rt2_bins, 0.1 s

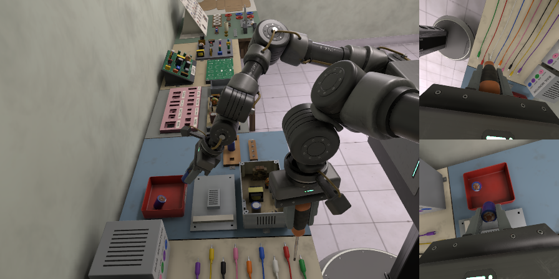R 685 -77 110, 58 1 -82, 2 -100 0, 29. L 420 223 271, 0 0 -100, 98 18 0, 29. Camera 528 615 782, 9 -79 -61, -99 -4 -10

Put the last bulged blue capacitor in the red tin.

0 135 126 126 128 128 128 255 128 128 128 128 128 128 254
